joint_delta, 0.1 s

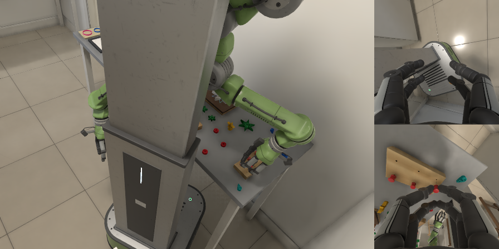R joints 96 -48 42 90 129 131 -149, 54 -304 844, -3 34 -94, -100 -8 0, 4, tips 18 -11 146, 18 10 145, -18 6 144, -18 -5 145. L joints 100 -9 1 47 135 62 -45, -29 273 600, -33 -26 -91, 54 74 -41, 50, tips 18 33 147, 18 -33 147, -18 -33 147, -18 33 147. Torso joints 842. Base. Camera -598 -244 1630, 66 20 -73, 42 -90 13

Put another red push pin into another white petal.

R446522536461462587510496t500508497i500489495m500491496r500508496 L500499500501500500500501t500500500i500500500m500500500r500500500 B500500500
